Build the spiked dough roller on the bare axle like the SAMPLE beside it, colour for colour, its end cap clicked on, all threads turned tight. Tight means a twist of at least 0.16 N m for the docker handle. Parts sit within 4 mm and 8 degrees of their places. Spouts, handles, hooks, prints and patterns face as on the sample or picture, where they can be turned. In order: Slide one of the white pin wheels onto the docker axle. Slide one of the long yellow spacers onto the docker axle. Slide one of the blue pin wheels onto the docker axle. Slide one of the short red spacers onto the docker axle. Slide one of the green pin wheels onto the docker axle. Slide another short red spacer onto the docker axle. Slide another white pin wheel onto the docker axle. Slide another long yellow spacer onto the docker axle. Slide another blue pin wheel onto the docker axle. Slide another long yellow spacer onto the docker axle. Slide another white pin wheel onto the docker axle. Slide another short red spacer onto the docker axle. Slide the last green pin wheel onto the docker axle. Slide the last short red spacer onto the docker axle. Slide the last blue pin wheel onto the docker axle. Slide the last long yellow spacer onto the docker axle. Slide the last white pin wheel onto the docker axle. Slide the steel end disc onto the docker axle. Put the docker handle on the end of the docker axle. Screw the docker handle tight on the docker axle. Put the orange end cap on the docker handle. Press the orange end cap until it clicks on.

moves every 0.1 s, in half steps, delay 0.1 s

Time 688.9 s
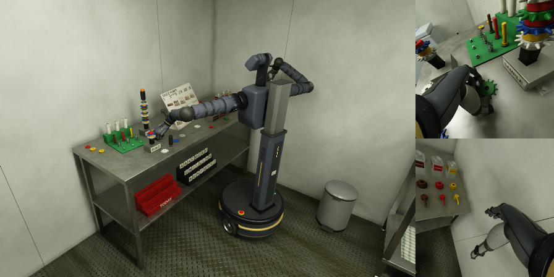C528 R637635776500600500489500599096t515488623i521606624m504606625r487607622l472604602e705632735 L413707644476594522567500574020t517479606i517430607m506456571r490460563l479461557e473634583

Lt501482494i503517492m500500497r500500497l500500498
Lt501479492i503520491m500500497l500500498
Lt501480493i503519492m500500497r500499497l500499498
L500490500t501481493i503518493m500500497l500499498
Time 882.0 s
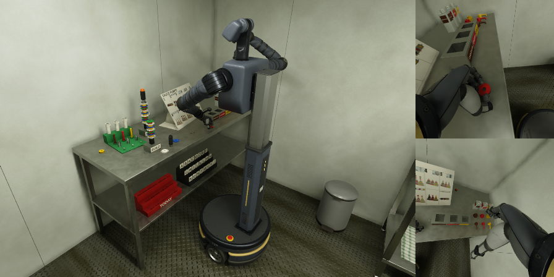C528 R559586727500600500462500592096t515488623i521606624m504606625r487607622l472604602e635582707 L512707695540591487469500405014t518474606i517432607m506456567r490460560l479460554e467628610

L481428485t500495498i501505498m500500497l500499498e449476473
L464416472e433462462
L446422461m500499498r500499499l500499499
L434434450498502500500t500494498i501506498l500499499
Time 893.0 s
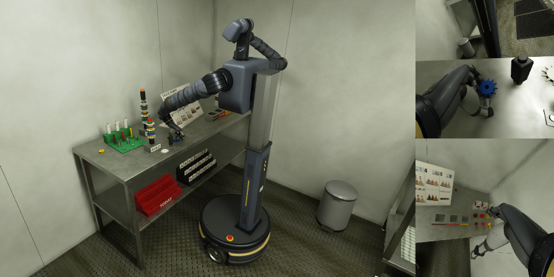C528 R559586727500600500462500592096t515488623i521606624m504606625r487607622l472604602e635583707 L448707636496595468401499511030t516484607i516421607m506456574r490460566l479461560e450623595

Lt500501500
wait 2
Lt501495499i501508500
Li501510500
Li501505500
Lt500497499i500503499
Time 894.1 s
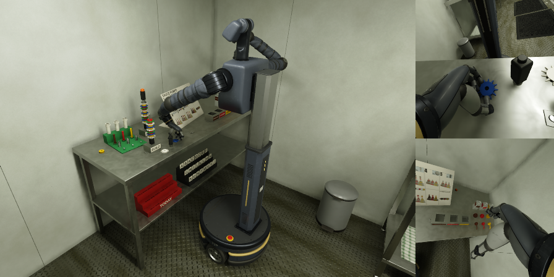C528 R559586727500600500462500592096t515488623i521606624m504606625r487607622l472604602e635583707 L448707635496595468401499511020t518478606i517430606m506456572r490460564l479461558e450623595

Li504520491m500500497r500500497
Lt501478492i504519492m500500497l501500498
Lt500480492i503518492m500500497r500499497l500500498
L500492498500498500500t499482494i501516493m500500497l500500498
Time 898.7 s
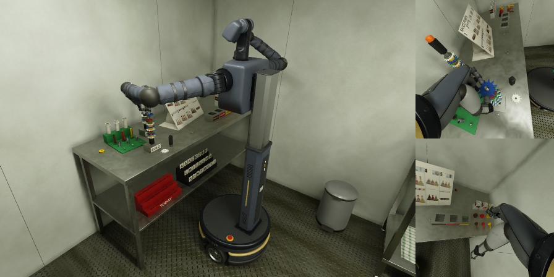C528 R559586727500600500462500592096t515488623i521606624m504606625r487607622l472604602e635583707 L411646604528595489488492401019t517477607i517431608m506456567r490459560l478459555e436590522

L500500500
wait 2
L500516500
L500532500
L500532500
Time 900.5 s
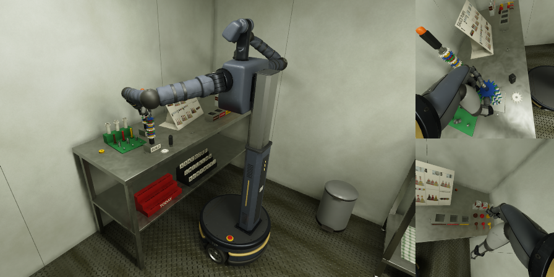C528 R559586727500600500462500592096t515488623i521606624m504606625r487607622l472604602e635583707 L411653604528595489488492401026t516482607i516425608m506456572r490459563l479461557e436593522

Lr500500502l500500502
Lr500500502
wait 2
L494484500t500502501i500498500
L485470502
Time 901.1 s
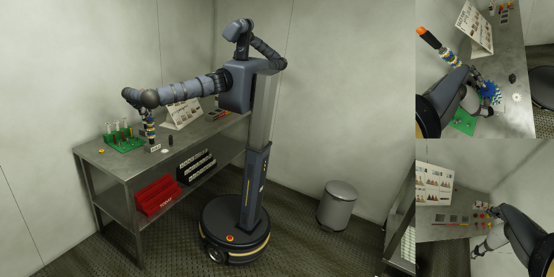C528 R559586727500600500462500592096t515488623i521606624m504606625r487607622l472604602e635583707 L411653604528595489488492401028t516483606i516423608m506456574r490459565l479461560e436593522

L464470505e488490524
L447478505e485494533
L451486500500498498500e489498528
L462490486503494497500e496496509
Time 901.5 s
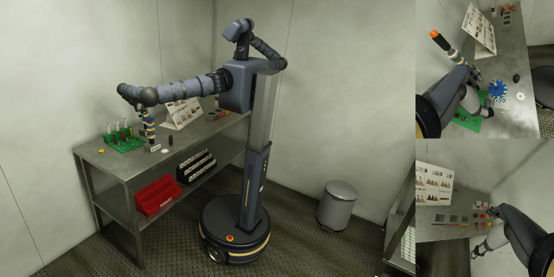C528 R559586727500600500462500592096t515488623i521606624m504606625r487607622l472604602e635582707 L404647605528596489488493401031t516485607i516421608m506456574r490459566l479461560e434591527

L461488459507484489500
L454488437510474484500
L463496435508476485500
L476502447505484489500
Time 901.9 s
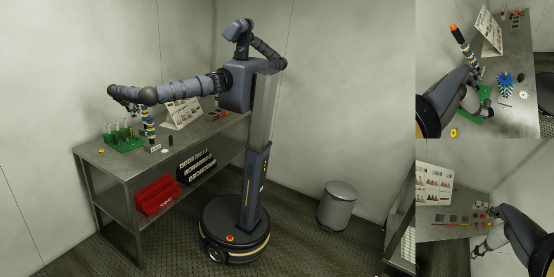C528 R559586727500600500462500592096t515488623i521606624m504606625r487607622l472604602e635582707 L395644598536593498499498400031t516485607i516421608m506456574r490459566l479461560e435591526

L488502472503494495500
hold
L500500502500500500500
hold
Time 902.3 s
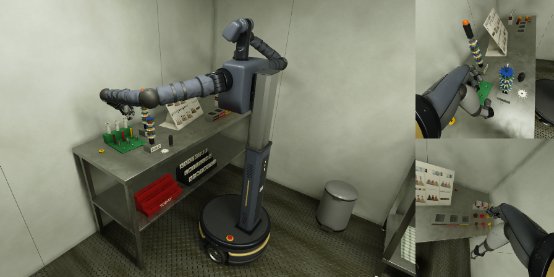C528 R559586727500600500462500592096t515488623i521606624m504606625r487607622l472604602e635582707 L392645591541591503506501400031t516485607i516421608m506456574r490459566l479461560e436592523

hold
R500508498e500508500 L500508500e500504500
R500522500e500524500 L500522500e500520500
R500538502e500536498 L502536500e500534500
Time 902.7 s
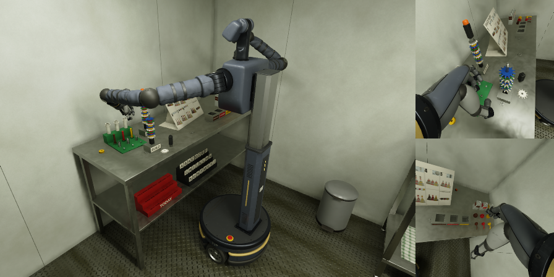C528 R559587727500600500462500592096t515488623i521606624m504606625r487607622l472604602e635583707 L391645591541591503506501400031t516485607i516421608m506456574r490459566l479461560e436592523

R500546502e506536493 L502546500e500538500
R500542500e505536495 L500542502e500536502
R500536498e500536500 L500536500e500536500
R500534498e498536501 L500534500e500536500
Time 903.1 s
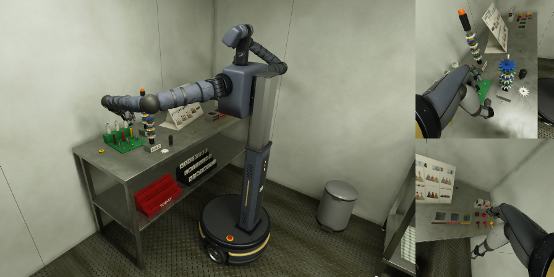C528 R559596727500600500462500592096t515488623i521606624m504606625r487607622l472604602e636591706 L392655591541591503506500400031t516485607i516421608m506456574r490459566l479461560e436600523

R500534500e500536502 L500534500e500536500
R500536502e500536500 L500536500e500536500
R500536500e500536500 L500536500e500536500
R500534500e500536500 L500534500e500536500
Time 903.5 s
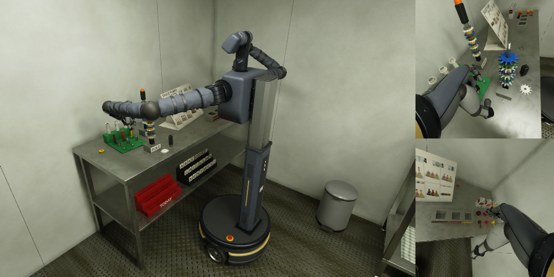C528 R559604727500600500462500592096t515488623i521606624m504606625r487607622l472604602e636599706 L392663591541591503506501400031t516485607i516421608m506456574r490459566l479461560e436608523

R500530500e498534501 L500530500e500534498
R500520500e492530506 L500520498e501528496
hold
L500500500
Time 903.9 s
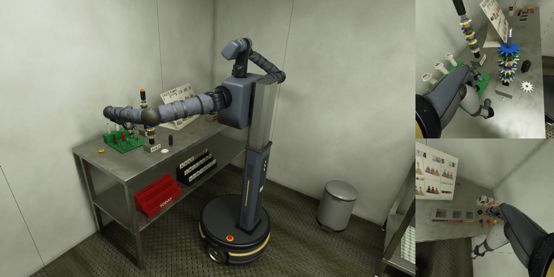C528 R559611727500600500462500593096t515488623i521606624m504606625r487607622l472604602e636607707 L392669591541591503506501400031t516485607i516421608m506456574r490459566l479461560e436616523

hold
hold
hold
L492484508500486500500
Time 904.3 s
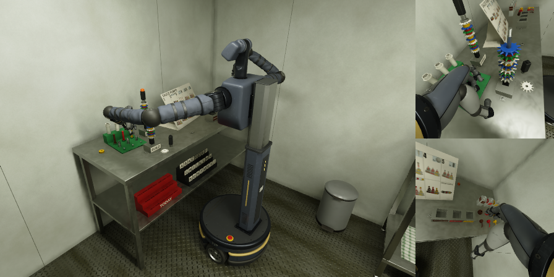C528 R559611727500600500462500592096t515488623i521606624m504606625r487607622l472604602e635607707 L392669591540591503506501400031t516485607i516421608m506456574r490459566l479461560e436616523

L481466518500470500500
L470452528500458500500
L463448534500450500500
L453464538500448500500
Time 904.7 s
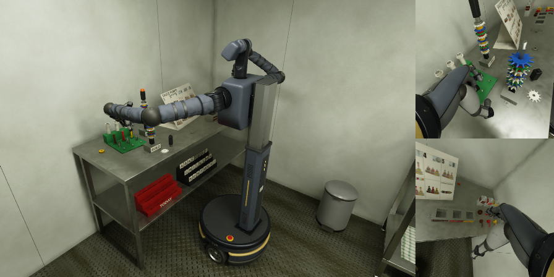C528 R559611727500600500462500592096t515488623i521606624m504606625r487607622l472604602e635607707 L388663595539591511526500403031t516485607i516421608m506456574r490459566l479461560e437614521

L443486537500448500500
L438514525500446500500
L435538510500446500500
L438552499500446500500e499504506
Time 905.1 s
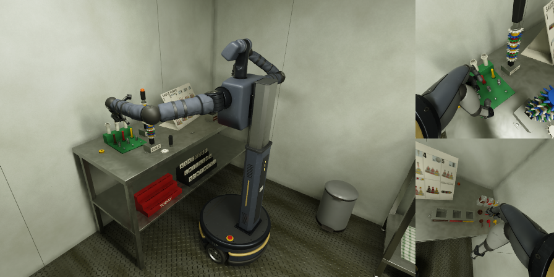C528 R559611727500600500462500592096t515488623i521606624m504606625r487607622l472604602e635607707 L375659603532591525562500422031t516485607i516421608m506456574r490459566l479461560e436612522

L440554493500444502500e499500504
L441556487500444502500e496504509
L444558484500446500500e494506515
L445560482500446500500
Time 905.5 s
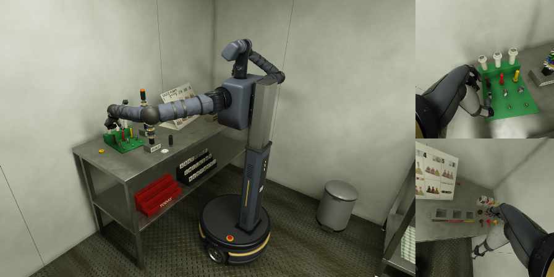C528 R559611727500600500462500592096t515488623i521606624m504606625r487607622l472604602e635607707 L361670602519591536589500454031t516485607i516421608m506456574r490459566l479461560e435613524

L445560480498444501500
L445558480498444501500
L446556478500444500500
L446558476500446500500
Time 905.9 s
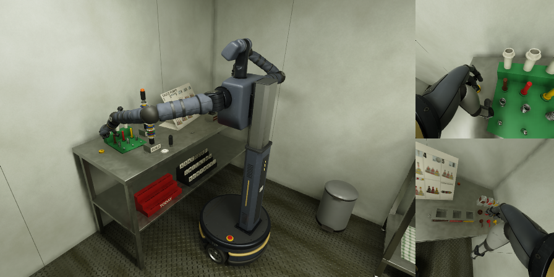C528 R559611727500600500462500592096t515488623i521606624m504606625r487607622l472604602e635607707 L348682598503591541600500494031t516485607i516421608m506456574r490459566l479461560e433615531

L448554477498448501500
L458546479498456501500
L469534484498466500500
L484520490498482500500
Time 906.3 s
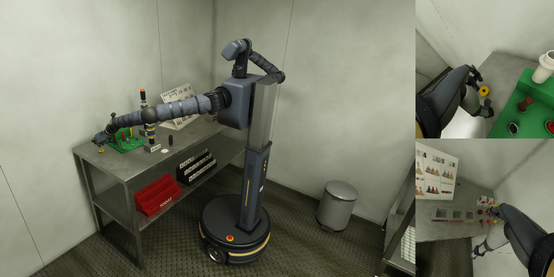C528 R559611727500600500462500592096t515488623i521606624m504606625r487607622l472604602e636607707 L337693594487591540595500530031t516485607i516421608m506456574r490459566l479461560e431621542

L495506497498494501500
hold
hold
hold
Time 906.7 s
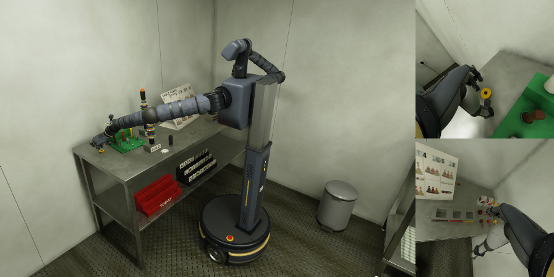C528 R559611727500600500462500592096t515488623i521606624m504606625r487607622l472604602e635607707 L335696593484591538592500538031t516485607i516421608m506456574r490459566l479461560e430623546

L497516497t500497499i500504500
L491532494t500498500i500503499
L491542494500500498500t500490498i501510497m500500498r500500498l500500498
L495542495t500497499i500501500m500501500r500500501l501500500
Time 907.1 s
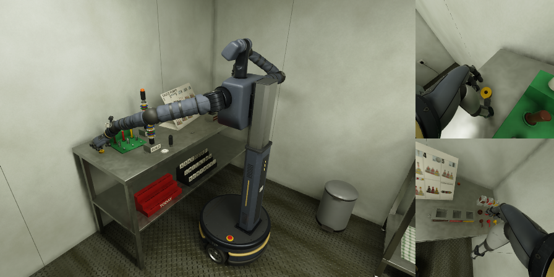C528 R559611727500600500462500592096t515488623i521606624m504606625r487607622l472604602e635607707 L334699592484591537592500538028t516483607i516424607m506456574r490459566l479461560e431625549

L497534497t501492498i501507499m500500498r500500499l500500499
L498522500t500503501i499497502m500500501r500500501l500500501
L500510500t500503501r500500501
hold
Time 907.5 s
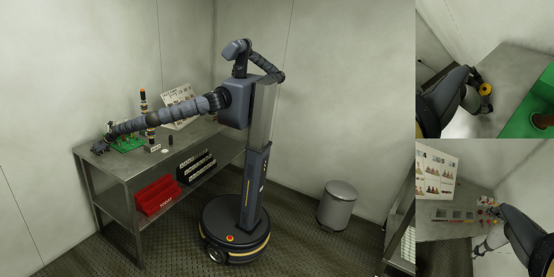C528 R559611727500600500462500592096t515488623i521606624m504606625r487607622l472604602e635607707 L333707591485591538592499538019t516476606i517430606m506456573r490459565l478461559e432631555

Lt500502500
Li500499500
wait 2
Lt501495500i501505500
Lt501491500
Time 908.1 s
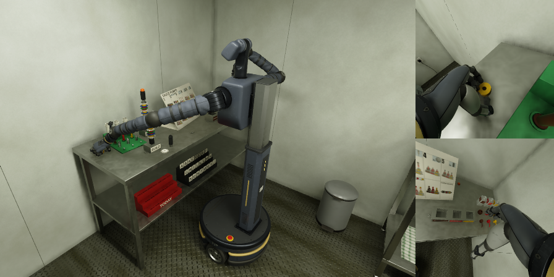C528 R559611727500600500462500592096t515488623i521606624m504606625r487607622l472604602e635607707 L333707591485591538592499538025t516481607i516426608m506456574r490460566l478461560e432632555

Lt501491500i500505500
Lt500498500i500505500
Lt499505500i500501500
Lt500502498i501504498m500500499r500500499l501500499
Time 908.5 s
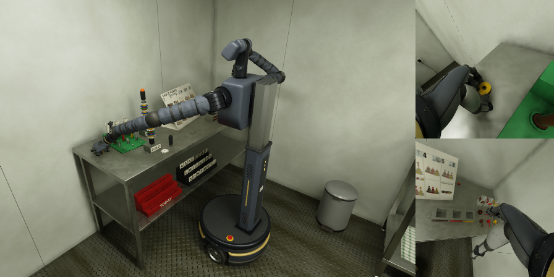C528 R559611727500600500462500592096t515488623i521606624m504606625r487607622l472604602e635607707 L333707591485591538592499538016t517474607i517431608m506456574r490460566l478461560e432632555

Lt500495497i501506497m500500497r500500497l501500497
Lt501490497i502509496
Lt501492498m500500497r500500497
Lt501492498i501509497m500500497r500500497l501499497
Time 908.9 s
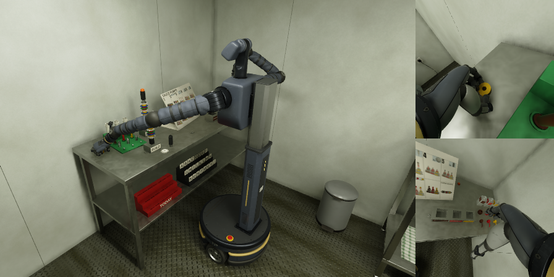C528 R559611727500600500462500592096t515488623i521606624m504606625r487607622l472604602e635607707 L333707591485591538592499538015t517475606i518433607m506456572r490460563l479461557e432632555

Lt501491498m500500497
Lm500500497r500500497
Lm500500497r500500497l500500498
L500488500500502500500
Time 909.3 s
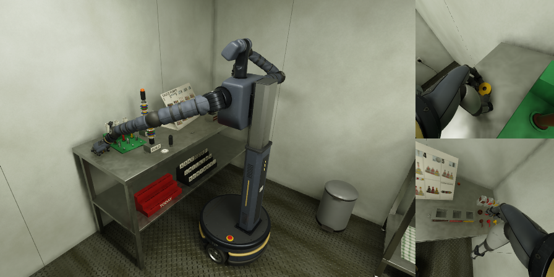C528 R559611727500600500462500592096t515488623i521606624m504606625r487607622l472604602e635607707 L333707591485591538592499538015t517474607i517433607m506456568r490460560l479460554e432632555

L502466500500506500500t500492497m500500497r500499497l500500498e491468471
L510440501500518500500
L526422503500534500500
L542414506500542500500i502510496m500499498r499499499l500499499
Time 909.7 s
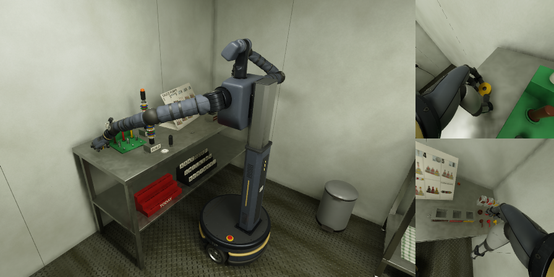C528 R559611727500600500462500592096t515488623i521606624m504606625r487607622l472604602e635607707 L335698592489592539596500529015t517474607i517433607m506456565r490459557l479460552e431625549

L560418509500546498500
L571426512500548498500
L579432514502550500500r500499499l500499499
L583436515502550500500
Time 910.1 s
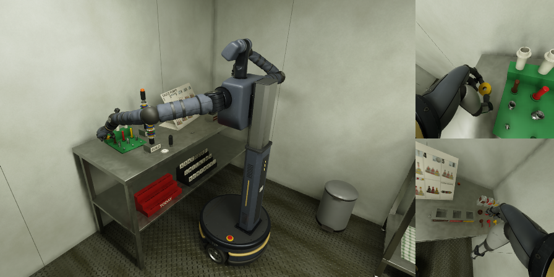C528 R559611727500600500462500592096t515488623i521606624m504606625r487607622l472604602e635607707 L349681594503592540600499495015t517474607i518433607m506455563r490458557l478459551e433616529

L583438515500548498500
L583440513500548498500
L583440513500550500500
L583438513500550500500
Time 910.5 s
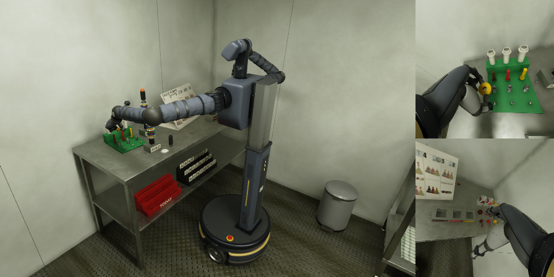C528 R559611727500600500462500592096t515488623i521606624m504606625r487607622l472604602e635607707 L367668596516592536592500460015t517474607i518433608m506455563r490458556l478458551e439611516

L583438515500548498500
L581436514502548499500e511484480
L581436512502550499500e508482485
L581434512500550498500
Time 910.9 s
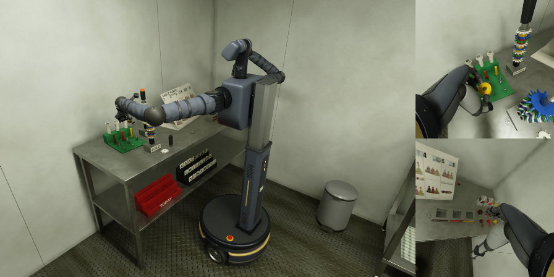C528 R559611727500600500462500592096t515488623i521606624m504606625r487607622l472604602e635607707 L386654599528592529571500430015t517474607i518433608m506455563r490458556l478458551e443608509

L580434512500548498500
L569440511500542500500
L553454509500534500500
L533470506500522498500
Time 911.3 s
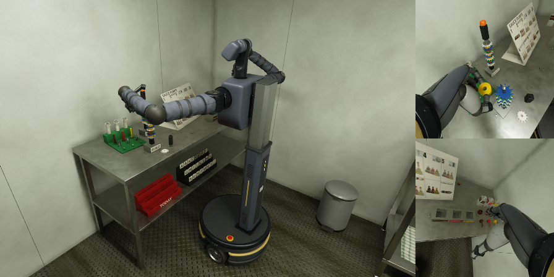C528 R559611727500600500462500592096t515488623i521606624m504606625r487607622l472604602e635607707 L403641600535592518545500411015t517474607i518433608m506455563r490458556l478458551e444606508

L514486503500510498500
hold
hold
hold
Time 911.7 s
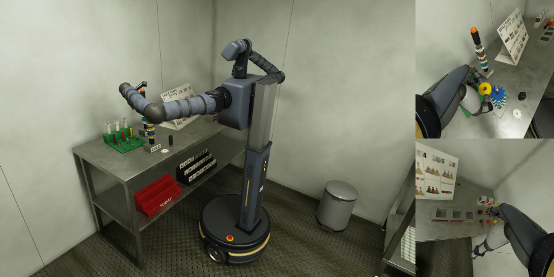C528 R559611727500600500462500592096t515488623i521606624m504606625r487607622l472604602e635607707 L406638601537592515538500408015t517474607i518433608m506455563r490458556l478458551e444605509

hold
L521502507
L539504516
L535508515
L521514507
